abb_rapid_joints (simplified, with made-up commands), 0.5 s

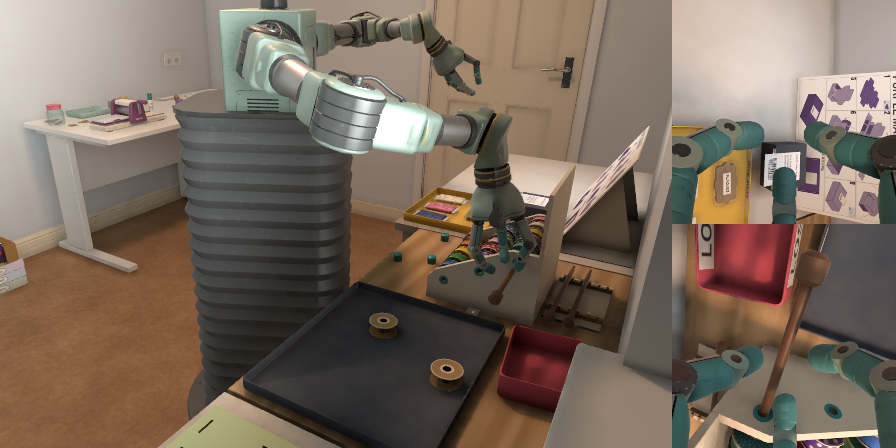R joints 75 64 -89 104 93 -86 -70, 504 -391 160, 23 -7 -97, -73 65 -22, 37, tips 0 -25 146, 23 14 147, -23 14 147. L joints 92 68 -85 127 81 -98 -75, 538 369 358, 68 18 -71, 68 18 71, 33, tips 0 25 146, 21 -12 147, -22 -12 147. Torso joints 409. Base. Camera 268 -1273 594, -7 92 -39, 100 8 1
T_ROB_R: MoveAbsJ [75.2,64.0,-89.3,104.3,92.8,-85.5,-69.6], v10, fine, tool0;
T_ROB_R: g_MoveTo 37.0;
T_ROB_R: Set_thumb [0.0,-25.0,146.5];
T_ROB_R: Set_index [23.3,14.4,146.7];
T_ROB_R: Set_middle [-23.1,14.2,146.8];
T_ROB_L: MoveAbsJ [91.9,68.4,-85.5,126.8,80.8,-98.1,-74.9], v10, fine, tool0;
T_ROB_L: g_MoveTo 33.4;
T_ROB_L: Set_thumb [0.0,24.8,146.4];
T_ROB_L: Set_index [21.1,-12.3,146.6];
T_ROB_L: Set_middle [-21.8,-12.2,146.9];
Set_torso [409.2];
Set_base [0.0,0.0,0.0];

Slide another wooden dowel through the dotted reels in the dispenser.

T_ROB_R: MoveAbsJ [74.8,65.9,-88.0,101.0,98.0,-82.9,-69.1], v30, fine, tool0;
T_ROB_R: g_MoveTo 35.9;
T_ROB_R: Set_thumb [0.0,-25.9,146.4];
T_ROB_R: Set_index [22.7,13.5,146.8];
T_ROB_R: Set_middle [-22.6,13.4,146.9];
T_ROB_L: Set_thumb [0.0,24.8,146.8];
T_ROB_L: Set_index [21.3,-12.5,146.7];
T_ROB_L: Set_middle [-21.2,-12.5,147.0];
Set_base [-0.1,-0.1,0.0];
